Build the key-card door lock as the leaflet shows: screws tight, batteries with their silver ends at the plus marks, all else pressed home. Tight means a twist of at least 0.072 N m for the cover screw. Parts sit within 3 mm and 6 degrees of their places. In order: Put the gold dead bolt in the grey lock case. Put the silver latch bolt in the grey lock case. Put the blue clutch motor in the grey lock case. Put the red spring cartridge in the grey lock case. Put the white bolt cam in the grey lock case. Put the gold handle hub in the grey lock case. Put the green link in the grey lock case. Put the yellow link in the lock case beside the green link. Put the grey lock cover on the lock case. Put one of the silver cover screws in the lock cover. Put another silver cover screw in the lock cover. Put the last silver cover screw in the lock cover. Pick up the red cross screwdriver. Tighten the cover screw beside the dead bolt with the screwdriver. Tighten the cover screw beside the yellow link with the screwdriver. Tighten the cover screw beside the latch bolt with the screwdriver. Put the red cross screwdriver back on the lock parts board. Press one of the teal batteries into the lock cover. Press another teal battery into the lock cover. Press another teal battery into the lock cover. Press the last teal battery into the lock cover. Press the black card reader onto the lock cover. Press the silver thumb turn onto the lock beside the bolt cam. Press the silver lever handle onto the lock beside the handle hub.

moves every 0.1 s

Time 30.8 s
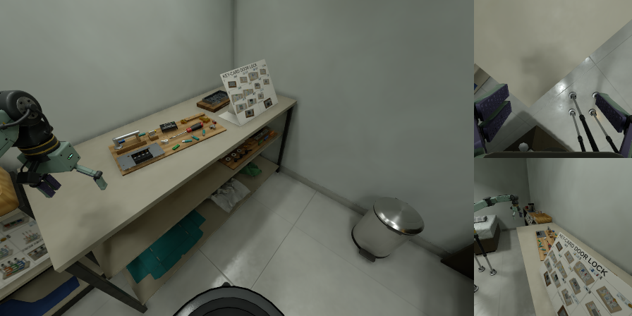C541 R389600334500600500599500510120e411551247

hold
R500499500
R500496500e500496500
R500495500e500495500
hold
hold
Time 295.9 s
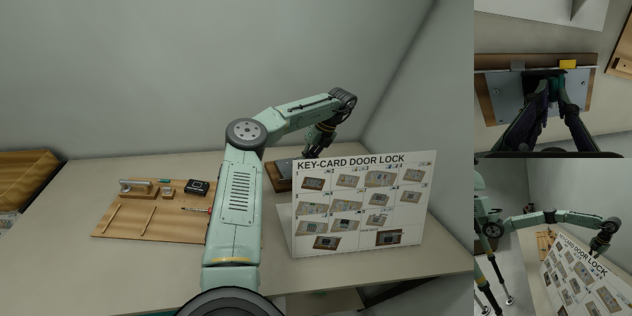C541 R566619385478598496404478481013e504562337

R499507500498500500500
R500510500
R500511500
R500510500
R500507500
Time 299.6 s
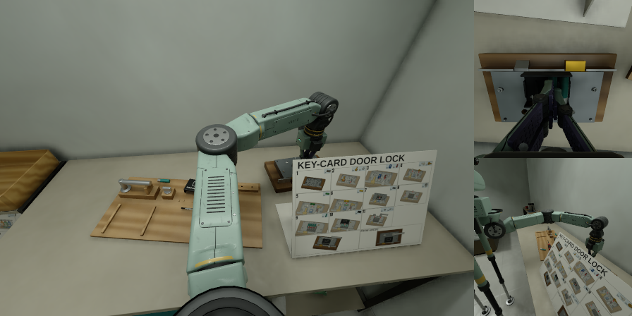C541 R565621384500600500402500481000e488566337

R490468497500498500500
R483474494500490500500
R475486491499480500528e474490494
R465498489499473500500e465493492
R457504486499469500500e455498488
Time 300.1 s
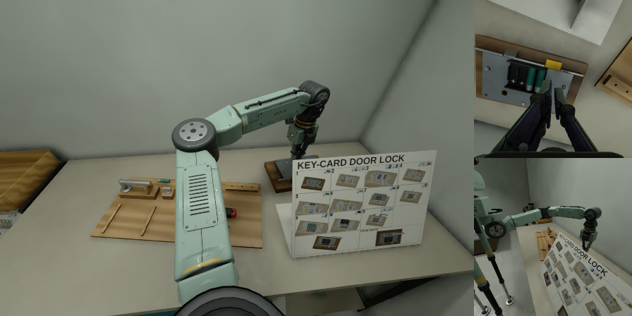C541 R552613380500600500412500452008e477561334

R452507483500466500500e452499485
R450507482500465500500e452497481
R450507479499464500500
R452507476499464500500
R455508473499465500500e456498472
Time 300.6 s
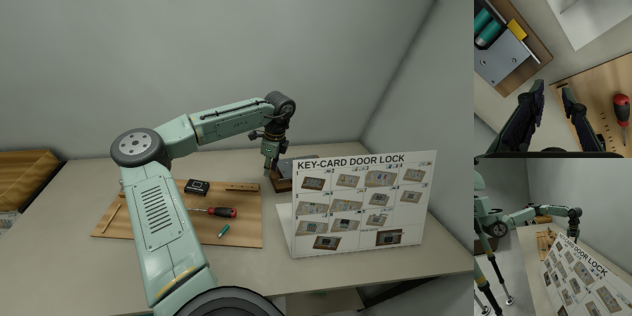C541 R527616369500600501459501409028e451561323

R457508471499465500500e460496470
R458508467499464501500e461495467
R462507465499465500500e465496466
R465507462499465500500e466495463
R467507460499465500500e469495461
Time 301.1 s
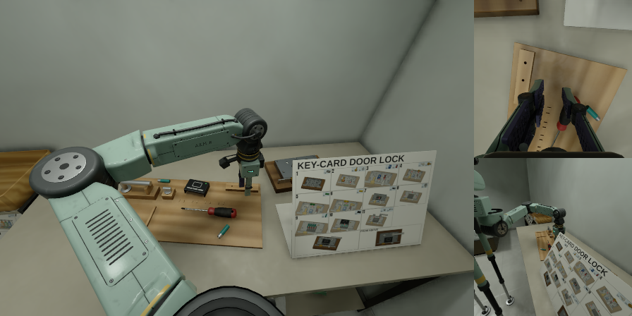C541 R506621351500600501522501403028e430558305

R468507456499464500500e470495457
R470507455499465500500e473495455
R472507457499466500500e476494454
R475507462499470500500e481495457
R481511470499476500500
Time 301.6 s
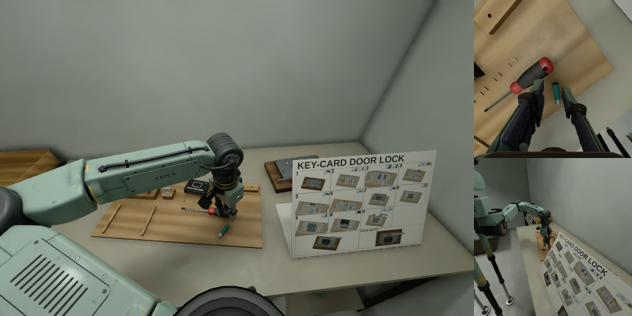C541 R491624329500600501573501432028e416556282

R486515478499483500500
R492516487499490500500
R497513495
R499508499
R500503500
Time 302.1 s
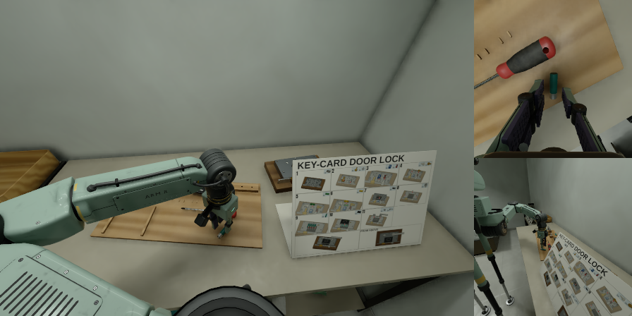C541 R488631324500600500581500441028e413558275

hold
hold
R500503500
R500507500
R500512499
R500515499
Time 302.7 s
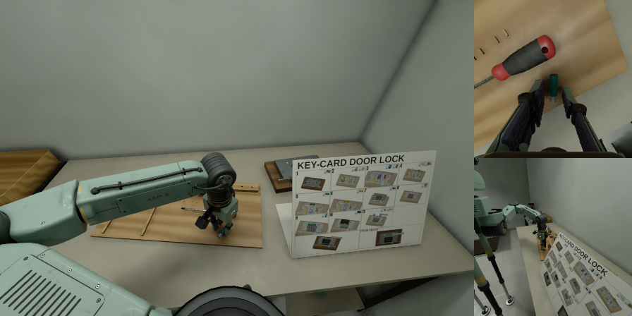C541 R488634324500600500581500441028e413560275

R500513500
R500510500
Re500498500
R500501500500500500478
hold
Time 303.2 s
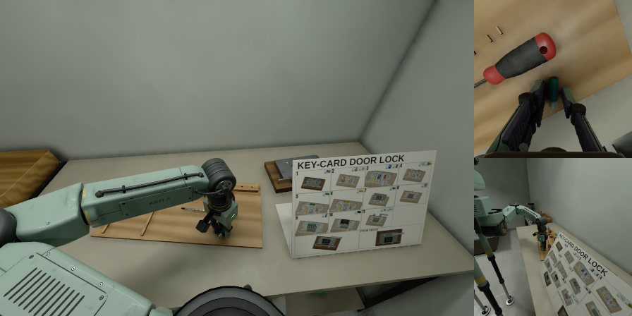C541 R488638324500600500581500441024e413561276

hold
hold
hold
hold
hold
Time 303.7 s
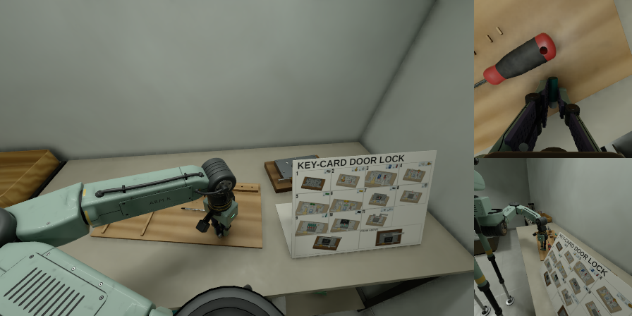C541 R488638324500600500581500441014e413561276

hold
R500499500
R500494500
R501486501
R504476506
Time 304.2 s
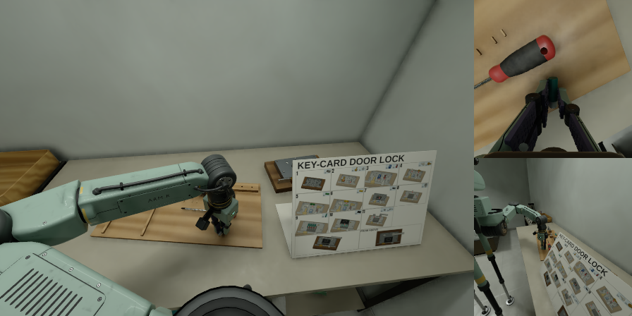C541 R489634324500600500581500441013e413560276

R508470512500502500500
R513475519499513499500
R517485524498524498500e513498529
R523491533497530498500e518504541
R528493541498532498500e524507548
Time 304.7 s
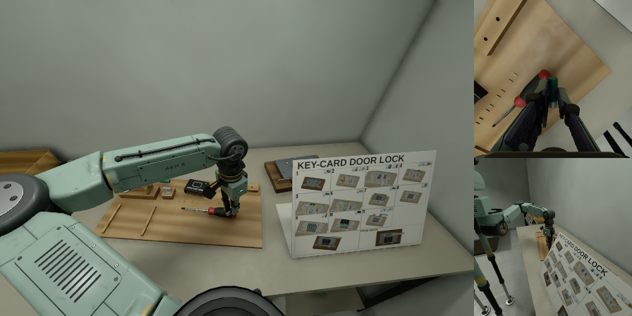C541 R498624337502600496556496417013e419557288

R531494543498533498500e530507550
R533494544498534499500
R534494542498534499500
R536494540498534499500
R539493537498535500500e547502542
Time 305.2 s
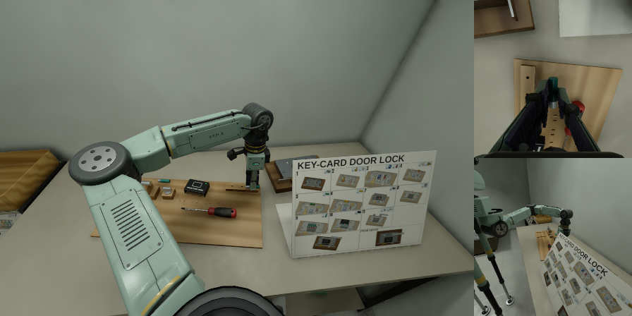C541 R516621359500599490498490401013e438562314

R541493534498534501500e550499538
R543494531498534501500e552501534
R544494529498534501500e556501531
R545494525498534501500e557500526
R548493523498534502500e560498521
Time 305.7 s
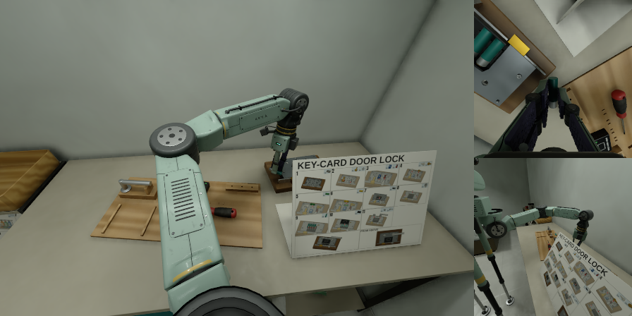C541 R539617374491599486440484422013e466562331

R551493521499535502500e563497517
R551494519499534502500e564497512
R551494518500533503500e565497507
R547495516500531503500e561498502
R538499513501526502500e548500499
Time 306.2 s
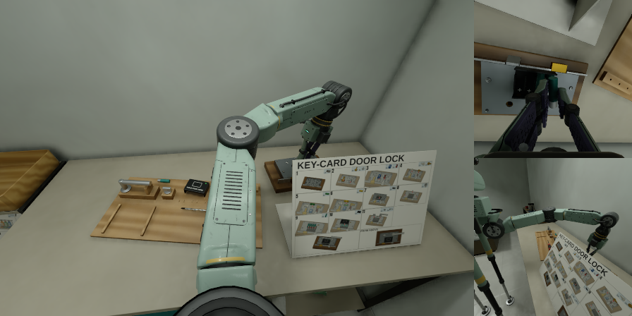C541 R564614383480598492408478468013e500561337

R528506510501520501500e534502498
R516511507501511501500
R507513504
R502509501
hold
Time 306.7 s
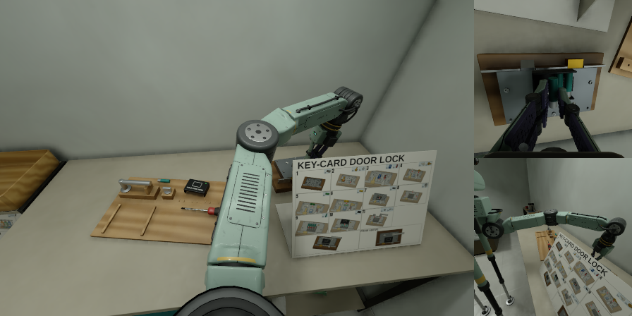C541 R571619385478597496404477481013e510563336

hold
hold
R500503500499500499500
R500507500
R500510500499500500500
R501510500
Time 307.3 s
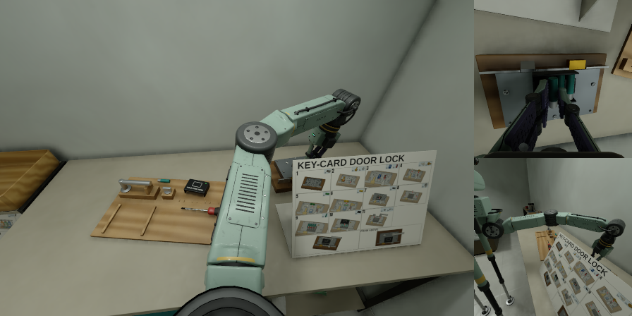C541 R571621385478597495404478482013e510565337

R501509500
R500507500
R500505500
R500502500
hold
hold
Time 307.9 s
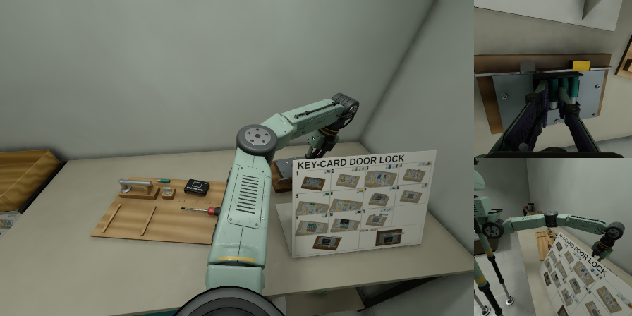C541 R571624386478597495404477482013e510566337

R500502500500501500510
R500502500500501500506
hold
hold
R499499500
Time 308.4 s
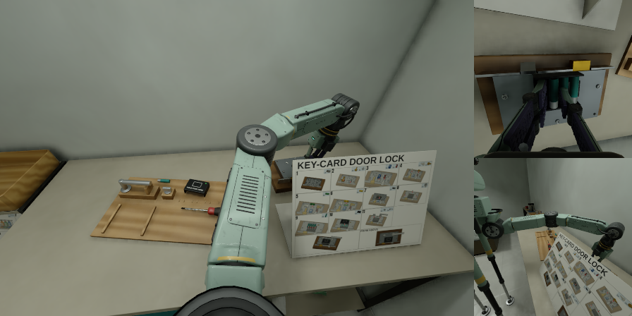C541 R571624386478597495404477482019e510566337

R499496500
R499494500501499495500
R498494500503499487500
R497495500504499484500
R498496500503500486500
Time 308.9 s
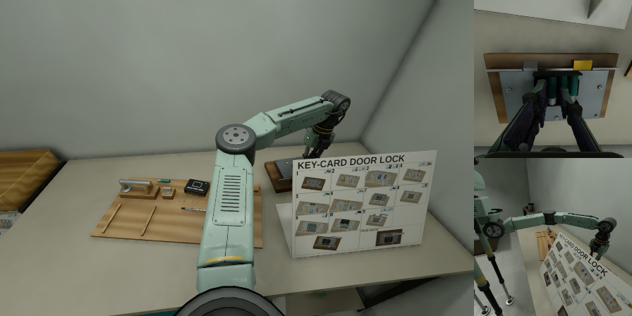C541 R570622385494600499402494481020e499566338

R500498499502500491481
hold
hold
hold
R500500500
